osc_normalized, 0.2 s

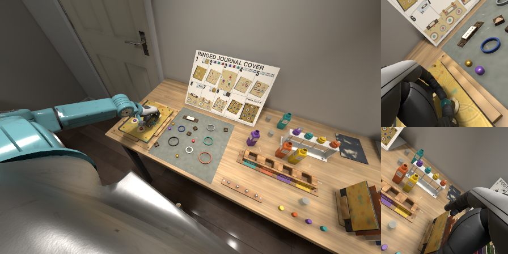R 400 -304 229, 0 0 -100, 100 0 0, 96, tips 15 -12 123, 21 106 124, 4 106 125. L 413 473 31, 0 0 -100, -100 -4 0, 4, tips 18 -32 107, 18 -59 108, 6 -45 63. Base. Head 34 51. Camera 117 43 598, 52 35 -78, 56 -83 0

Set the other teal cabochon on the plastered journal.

[0.000, 0.000, 0.000, 0.000, 0.000, 0.000, -1.00, 0.000, 0.000, 0.000, 0.000, 0.000, 0.000, 0.000, 0.000, 0.000, -0.001, -0.001, -0.044, 0.000, 0.000, 0.000, 0.99, 0.000, 0.000, 0.000, 0.000, 0.000, 0.000, 0.000, 0.000, 0.000, 0.000, 0.000, 0.000, 0.000, 0.000]
